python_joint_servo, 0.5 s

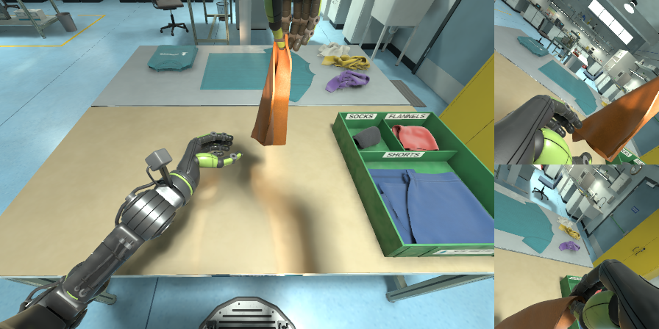R joints 139 9 -116 82 92 -88 94, 542 -67 1280, 14 -10 -98, 83 -53 17, 0, tips 16 48 121, 20 58 126, 4 55 125, -13 50 122, -27 53 109. L joints 14 29 -35 140 -1 -57 116, 437 36 1097, 44 -87 -22, -89 -45 1, 36, tips 15 -23 124, 21 -74 125, 4 -75 125, -13 -75 122, -28 -77 109. Torso joints 475. Base. Head 0 50. Camera 100 1 1439, 64 0 -77, 0 -100 0
right.servo_j([2.418, 0.164, -2.022, 1.437, 1.612, -1.543, 1.645])
right.gripper.move(0.000)
right.move_thumb(0.016, 0.048, 0.121)
right.move_index(0.020, 0.058, 0.126)
right.move_middle(0.004, 0.055, 0.125)
right.move_ring(-0.013, 0.050, 0.122)
right.move_little(-0.027, 0.053, 0.109)
left.servo_j([0.238, 0.512, -0.610, 2.448, -0.021, -1.002, 2.019])
left.gripper.move(0.036)
left.move_thumb(0.015, -0.023, 0.124)
left.move_index(0.021, -0.074, 0.125)
left.move_middle(0.004, -0.075, 0.125)
left.move_ring(-0.013, -0.075, 0.122)
left.move_little(-0.028, -0.077, 0.109)
torso.move(0.475)
base.move(0.000, 0.000, 0.000)
head.move(0.001, 0.872)

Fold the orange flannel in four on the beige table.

right.servo_j([2.419, 0.162, -2.020, 1.435, 1.613, -1.545, 1.645])
right.move_thumb(0.020, 0.074, 0.106)
right.move_index(0.020, 0.035, 0.116)
right.move_middle(0.005, 0.046, 0.120)
left.servo_j([0.427, 0.184, -0.828, 2.392, -0.320, -1.464, 1.984])
left.gripper.move(0.033)
left.move_index(0.021, -0.071, 0.125)
left.move_middle(0.004, -0.072, 0.125)
left.move_ring(-0.013, -0.072, 0.122)
left.move_little(-0.028, -0.074, 0.109)
head.move(0.000, 0.872)
